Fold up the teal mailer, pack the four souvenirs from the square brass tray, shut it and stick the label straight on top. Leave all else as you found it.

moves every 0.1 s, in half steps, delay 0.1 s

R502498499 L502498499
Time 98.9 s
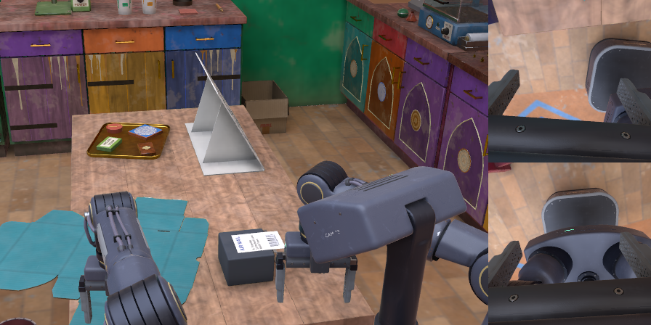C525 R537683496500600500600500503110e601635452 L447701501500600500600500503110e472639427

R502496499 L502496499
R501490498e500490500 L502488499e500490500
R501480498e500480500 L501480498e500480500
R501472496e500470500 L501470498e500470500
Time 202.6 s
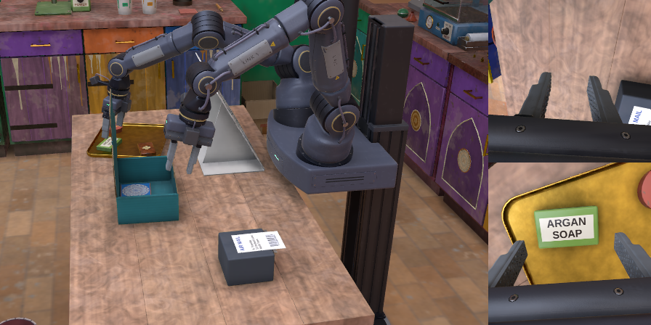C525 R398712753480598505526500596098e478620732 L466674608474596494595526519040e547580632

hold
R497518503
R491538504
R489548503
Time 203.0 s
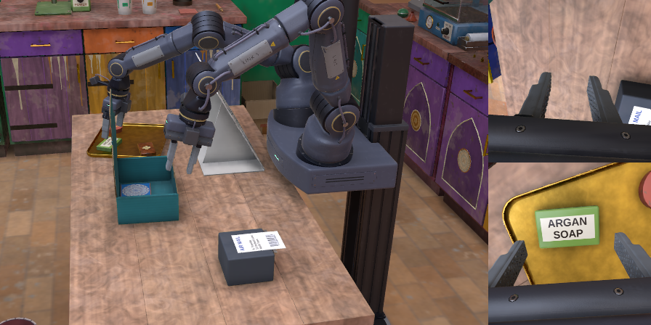C525 R398713753480598505526500596098e478621732 L466674608474596495595526519040e547580632

R491544504
R493536502
R496526501
R499514502
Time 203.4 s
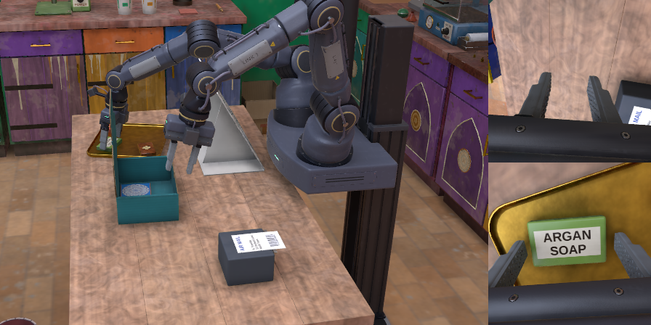C525 R395723753480598506526500596098e474628733 L466674608474596494595526519040e547580632

hold
hold
R501498502500500500479
hold
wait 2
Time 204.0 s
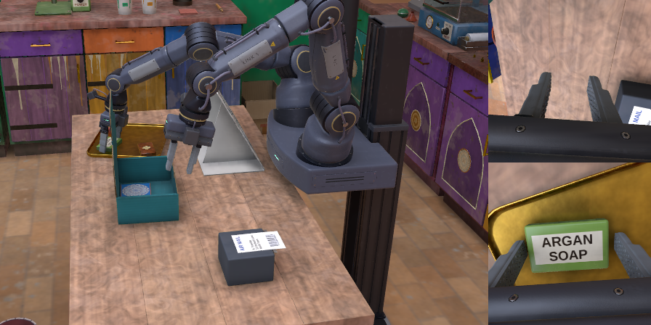C525 R395725753480598505526500596098e473630734 L466674608474596495595526519040e547580632

hold
hold
R502494501
R502470501
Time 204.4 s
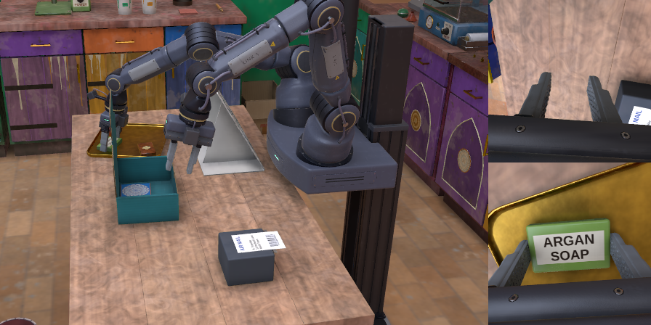C525 R395725753480598505526500596085e473630734 L466674608474596494595526519040e547580632

R505442497
R519422482500494500500e529450483
R539418465500484500500e543438470
R557438441500476500500e555434465
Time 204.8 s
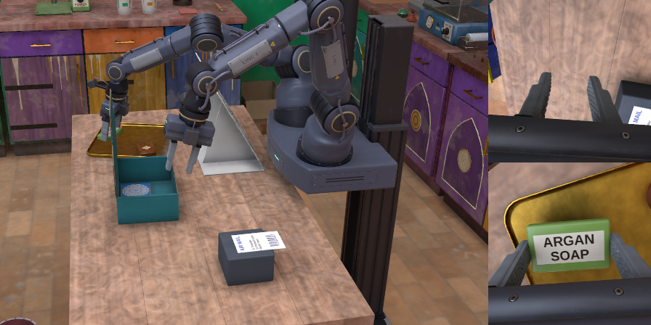C525 R397713751480598505523500597085e477623732 L466674608474597494595526519040e547580632

R572460426500472500500e561438465
R575474421500474500500e562450461
R575476415500478500500
R571478414501484498500
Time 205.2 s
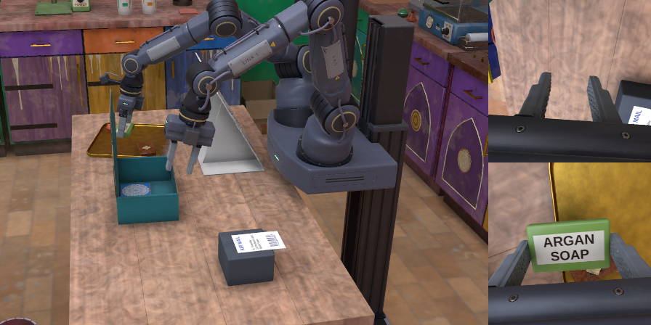C525 R410705737479598501506500600085e490609724 L466674608474597495595526519040e547580632

R570478411501488498500
R570478411500492500500
R568480411500492500500
R564484408500492500500e565496458
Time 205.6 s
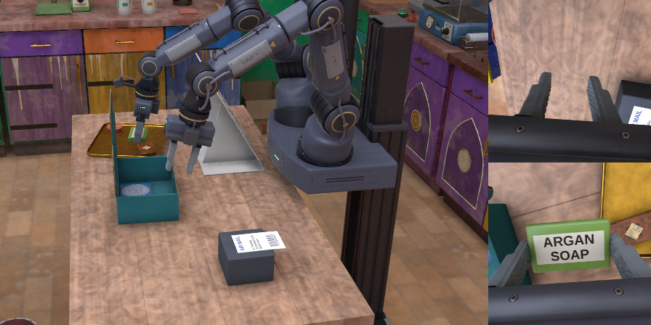C525 R427700715479598499496500600085e504602716 L466674608474597495595526519040e547580632

R561488405500492500500e561504457
R558492402498492499500e556510461
R552496400498490499500e547514465
R551500398500490500500e543520464
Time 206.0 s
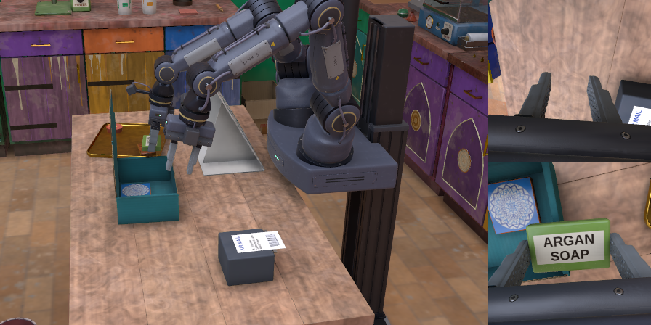C525 R439698694479598498490500599085e518602707 L466675608474597495595526519040e547580632

R547502403500490500500e538522467
R533520430
R512536462498496499500
R502530486
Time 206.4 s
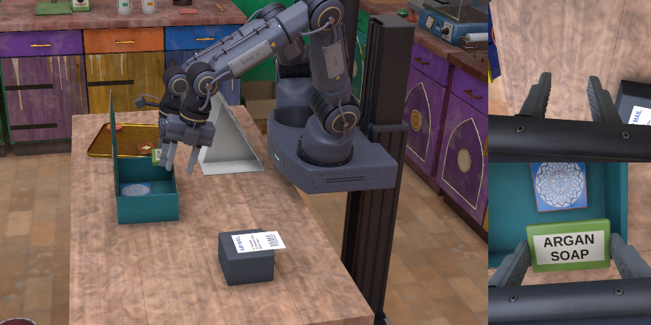C525 R447701676480598497484499599085e526607700 L466674608474596495595526519040e546580632

hold
hold
hold
hold
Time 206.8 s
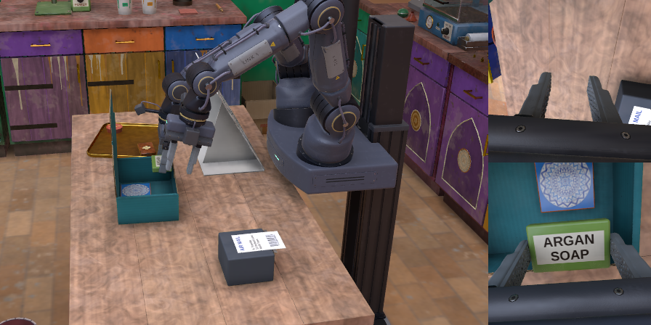C525 R447704675480598496483500599085e525609699 L466674608474596495595526519040e547580632

hold
R501498504
hold
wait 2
R498518501
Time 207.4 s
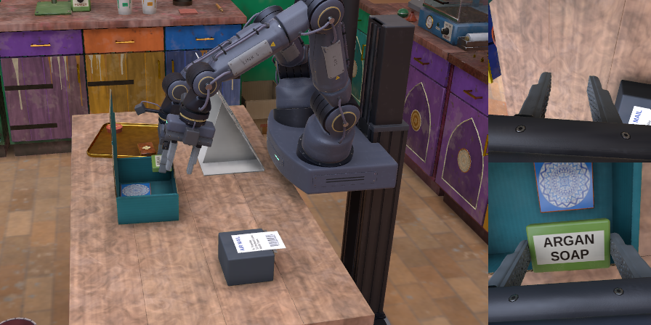C525 R447704675480598496483500599085e525609699 L466674608474596495595526519040e547580632

R496542501
R498564501
R499572502
R501564502e486540484
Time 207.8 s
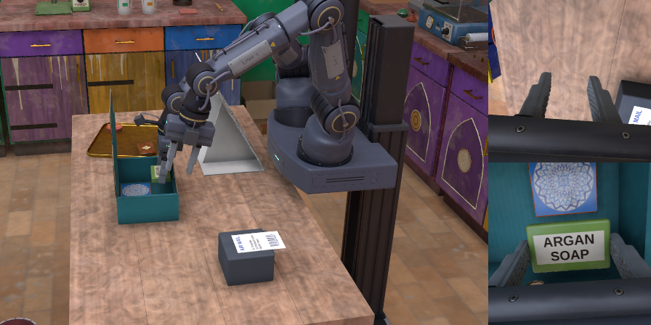C525 R446714675480598497484500599085e522613697 L466674608474596495595526519040e547580632

R501552502e489534487
R502534501
R501522502500500500510
R501510502500500500506
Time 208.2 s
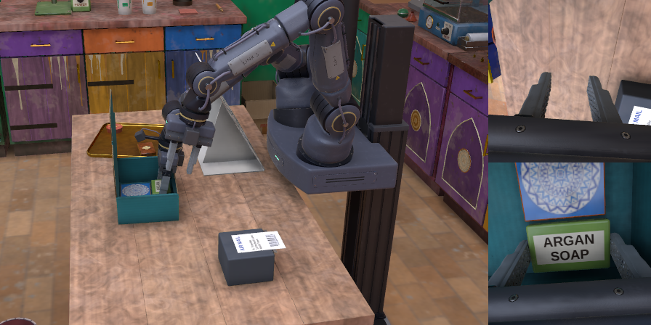C525 R446725675480598497483500599085e519620695 L466674608474596495595526519040e547580632

hold
hold
R503494503
R507468504
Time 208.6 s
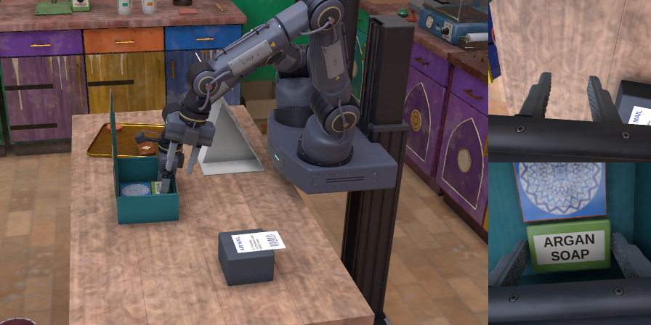C525 R446725675480598497484500599091e518621695 L466674608474596495595526519040e547580632

R512436503
R512406503
R506392508500504500471
R497410528500522500500e527464514
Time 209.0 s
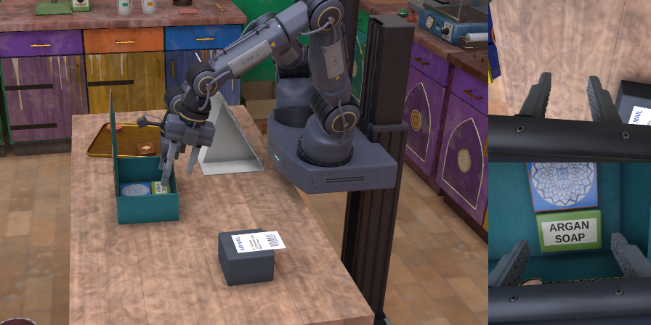C525 R448711676480598496484500599091e523613697 L466674608474596495595526519040e547580632

R487444555500542500500e517486505
R476474581500556500500
R468494597500560500500
R464500610500564500500
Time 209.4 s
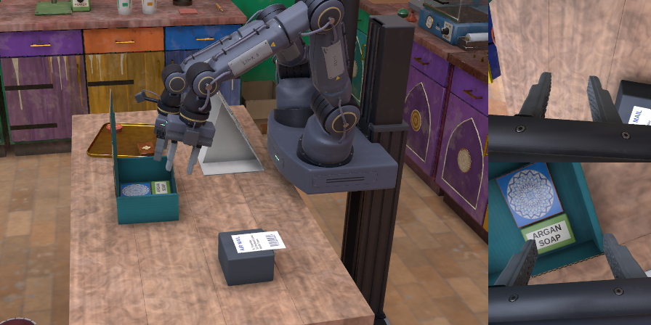C525 R444700688480598503516500599066e526608700 L466674608474597495595526519040e547581632

R466502611500564500500e466516501
R468506610502564501500e461524500
R469514608502562501500e454526502
R469518608500564500500e447528506
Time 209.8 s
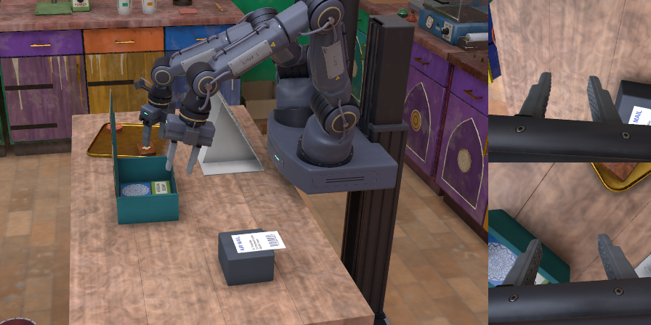C525 R437701711483598512559500581062e519610701 L466674608474596495595526519040e547581632

R471520606500564500500e443530512
R474520603500562500500e440532517
R476522597500558500500e438534521
R479532579500544500500
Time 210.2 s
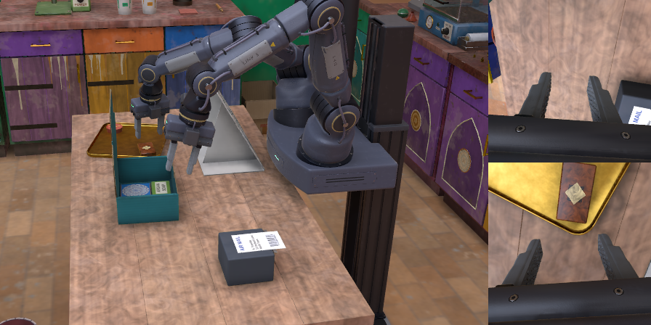C525 R430706734491598518590500544062e507616703 L466674608474596495595526519040e547581632

R486540550500526500500
R496526524501512502500
R500510508
R502500501
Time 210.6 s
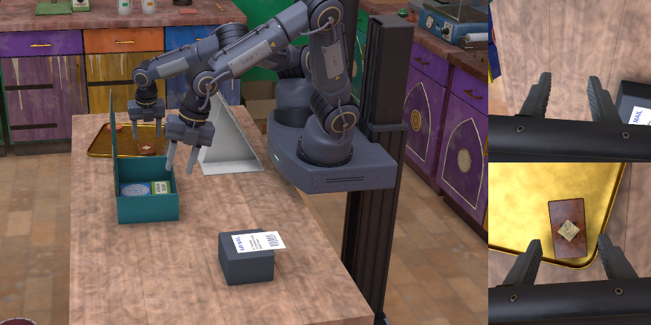C525 R428712743494598520596500528062e498622706 L465674608474596495595526519040e547581632

hold
R501502502
R498518506
R495534509
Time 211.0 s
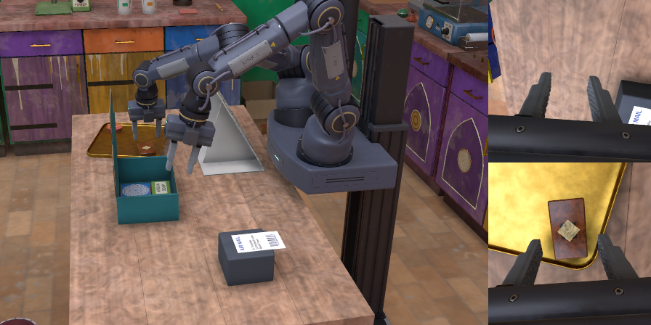C525 R428713743494598520596500528062e498622706 L466674608474596495595526519040e547581632

R495544509
R495544509
R497538510
R500528508500500500478
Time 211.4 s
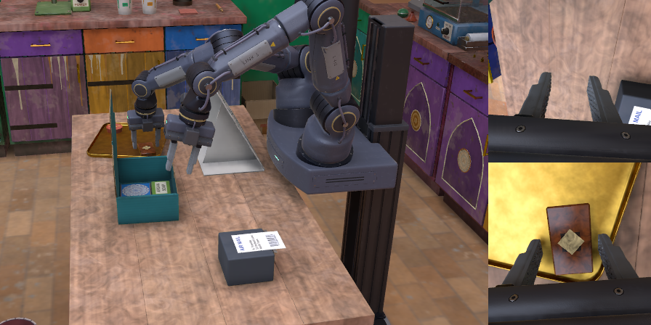C525 R426722745494598520596500528062e494627707 L466674608474596495595526519040e547581632

R503514505
R501504502
hold
hold
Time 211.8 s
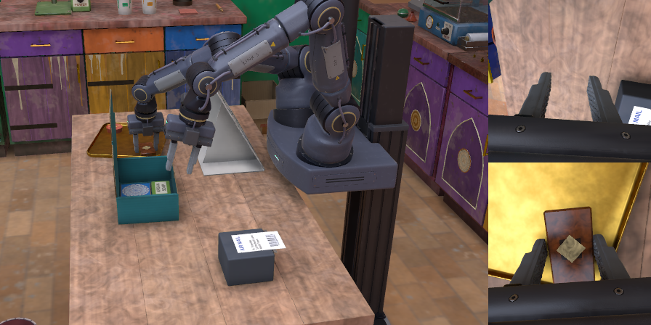C525 R426725745494598520596500528048e493629707 L466674608474596495595526519040e547581632

hold
R501494502e501502498
R501468502e507488498
R503440497498498499500e517472498
R505420474498490499500
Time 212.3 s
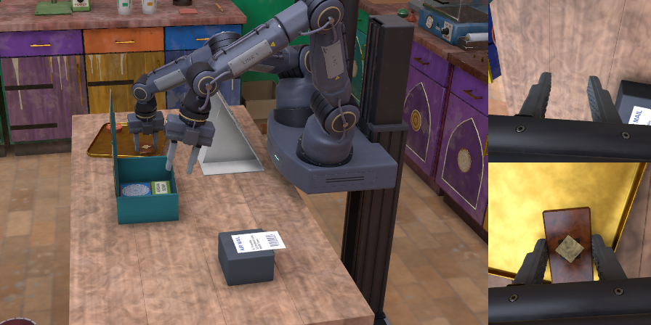C525 R426724745494598520596500528048e493628707 L466674608474596495595526519040e547580632

R508416448500478500500
R509432420502468501500
R513454400500460500500
R513464390500456500500e549488474
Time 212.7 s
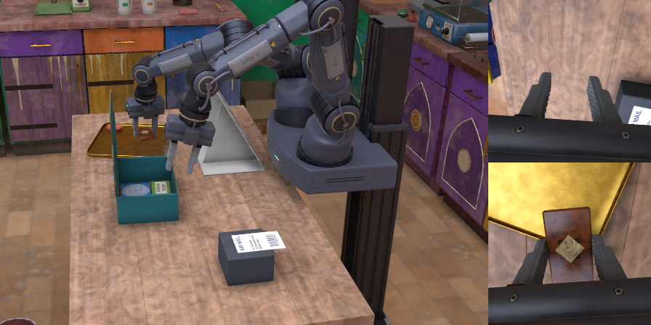C525 R427707735491598519591500542048e502619705 L466674608474596495595526519040e547581632

R513464392500456500500e544492477
R514464388500456500500e538494481
R512468387498456499500e530494487
R511478389498452499500e522500489
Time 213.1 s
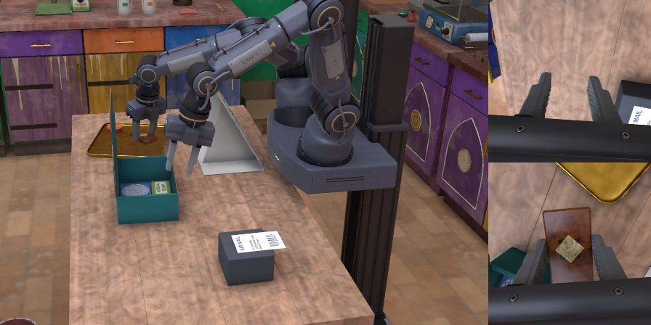C525 R430699710485598516572500569048e513616700 L466674608474597495595526519040e547580632

R509486389500450500500
R509492384500448500500
R509496384498448499500
R508502388498446499500e492528490
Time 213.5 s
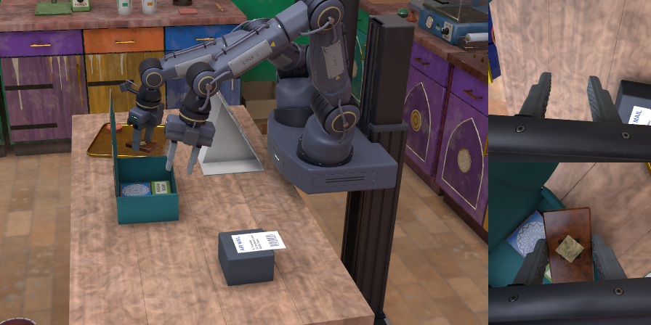C525 R432696685481598510542499591048e516617697 L466674608474597495595526519040e547580632

R506506388498446499500
R507510384500444500500
R507512390499446502500
R502528422498460501500
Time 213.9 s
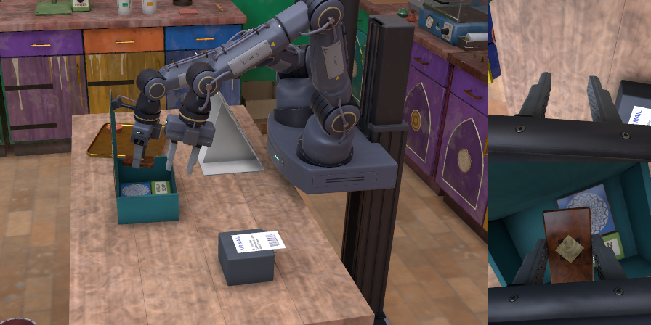C525 R433697663480598502509499600048e513624696 L466674608474596495595526519040e547580632

R497540458498478499500
R495530486498492499500
R501510498
hold
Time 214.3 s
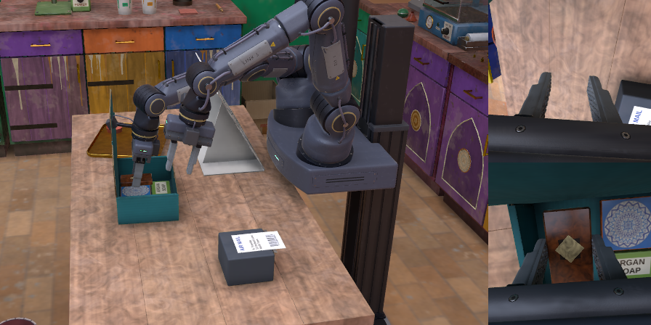C525 R433704648480598497483499599048e508632695 L465674608474596495595526519040e547580632

hold
R497518503
R495542505
R497564503
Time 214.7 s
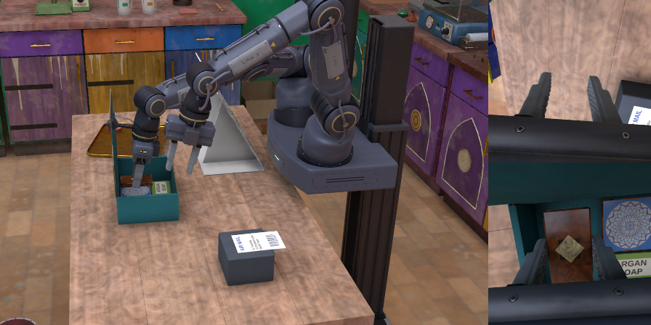C525 R433705648480598497483500599048e508633695 L466674608474596495595526519040e547580632

R501572502
R501566502
R501550502
R501534502e499530496
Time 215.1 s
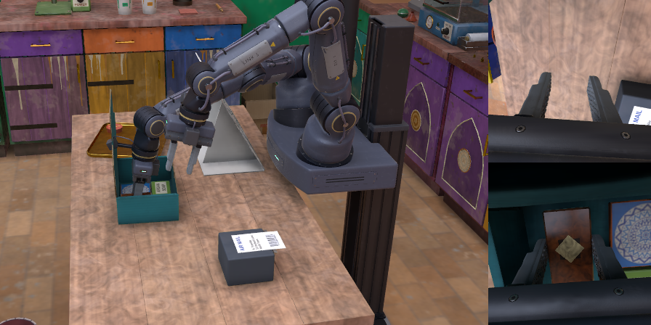C525 R432720648480598497483500599048e506641694 L466674608474596495595526519040e547580632

R503522503500500500510e499524496
R501510502500500500507
hold
hold
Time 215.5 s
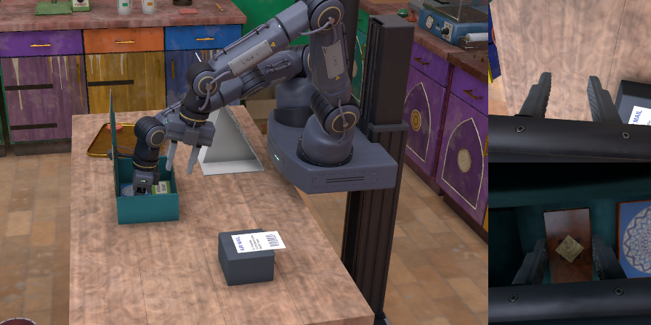C525 R432725648480598497483500599048e506645694 L466674608474596495595526519040e547580632

hold
hold
R503492503
R509468505
R515438504
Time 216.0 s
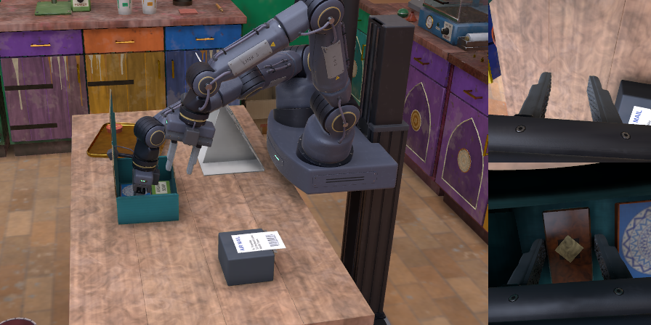C525 R432725649480598497483500599055e506644694 L466674608474597495595526519040e547580632

R526410505
R531394515500500500515
R521410545500498500500
R504436578501496498500
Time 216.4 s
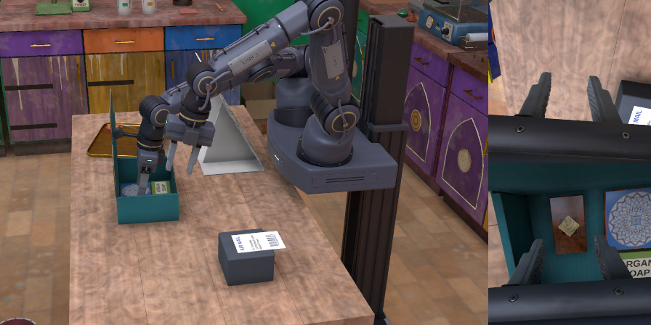C525 R436708650479598497483500599055e512630693 L466674608474597495595526519040e547580632

R485470602501496498500e506442524
R472490617501496498500e491456527
R467502622502496499500
R467502622502496499500
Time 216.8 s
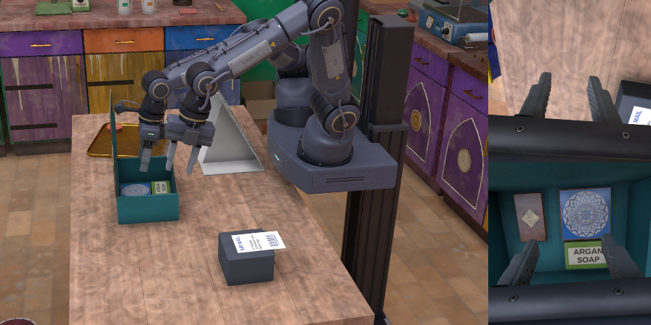C525 R434700669481598496480500598070e515616698 L466674608474597495595526519040e547580632

R469502622502496499500
R470502618501494498500
R466502617501492496500e454480548
R463502621503488497500e449488550
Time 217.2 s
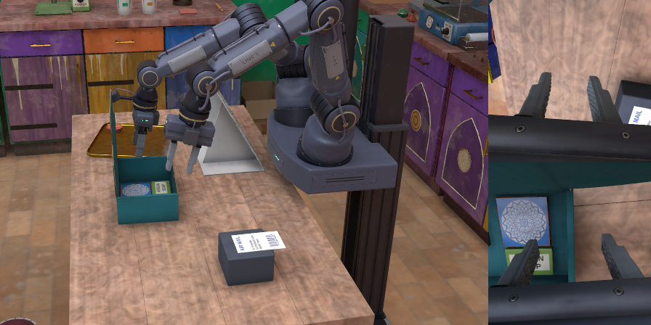C525 R427701694482598496477500597070e507608708 L466674608474596495595526519040e547580632

R462502616503484495500e446494556
R460504618504480493500e438500562
R458504617504478493500e435506565
R461506614504480493500e439512564
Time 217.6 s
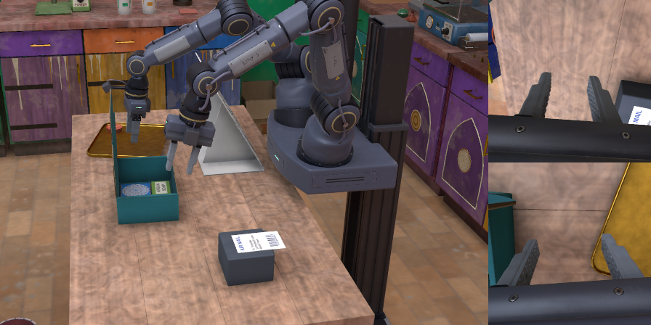C525 R419701720487599496465499594070e496606720 L466674608474596495595526519040e547581632

R460506618504480493500e440518567
R459506613503482495500e445524566
R458506615503484495500e446530568
R458508617502486494500e446538570
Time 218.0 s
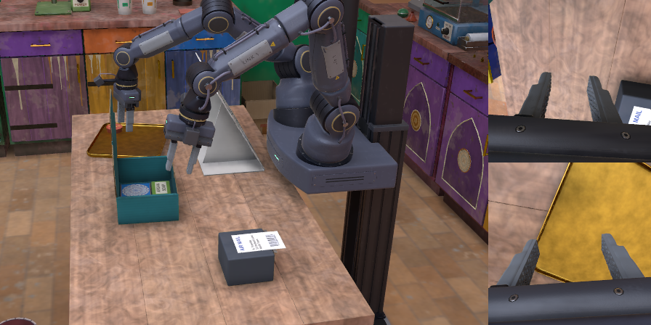C525 R410703744493600497452499588070e484609734 L466674608474596495595526519040e547580632

R459510613502486494500
R458512615503484495500
R458512615503484497500
R461512612503486497500
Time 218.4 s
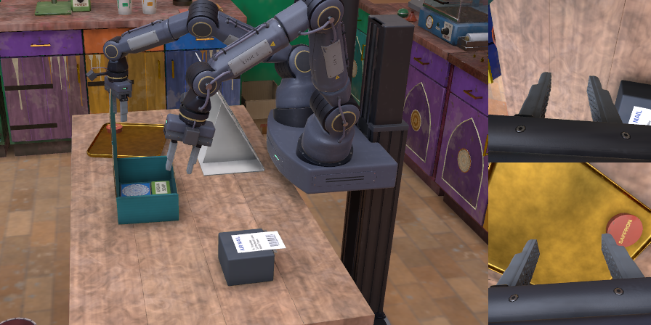C525 R402705765497600498444500583070e473618750 L466674608474596495595526519040e547580632

R472524580501490496500
R485536548501494498500
R495528519
R499508504
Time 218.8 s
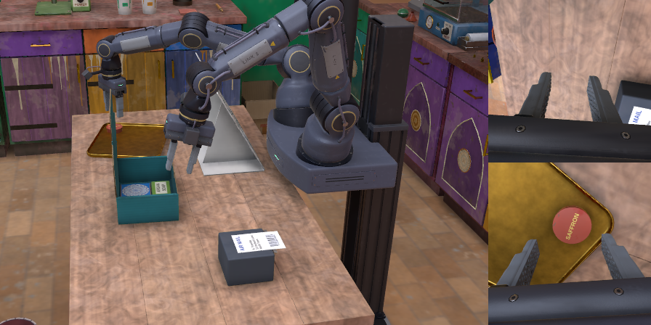C525 R394711786501600500436501577070e466630765 L466674608474596494595526519040e547580632

hold
hold
hold
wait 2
R504498499
